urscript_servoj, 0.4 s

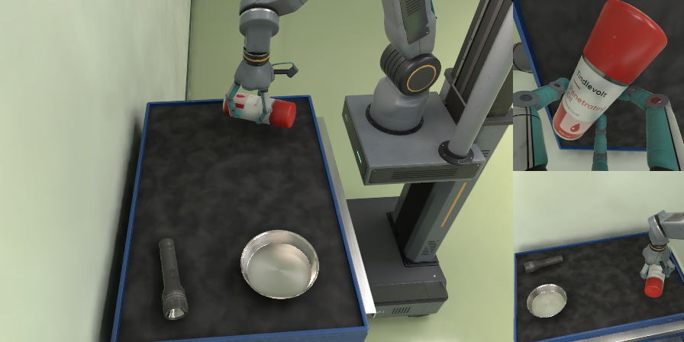R joints -13 16 112 -16 56 -64, 479 92 1031, 6 0 -100, 46 89 3, 66, tips 0 -55 146, 27 21 145, -27 21 145. Torso joints 517. Camera 532 939 1737, -5 -67 -74, -100 7 0
servoj([-0.2212, 0.2837, 1.9593, -0.2748, 0.9759, -1.1226])
rq_move(137)
set_thumb([0.000, -0.055, 0.146])
set_index([0.027, 0.021, 0.145])
set_middle([-0.027, 0.021, 0.145])
set_torso([0.517])

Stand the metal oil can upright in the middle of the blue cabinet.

servoj([-0.1416, 0.3914, 1.7128, -0.1217, 1.3737, -1.3583])
rq_move(164)
set_thumb([0.000, -0.034, 0.144])
set_index([0.023, 0.005, 0.142])
set_middle([-0.023, 0.004, 0.142])
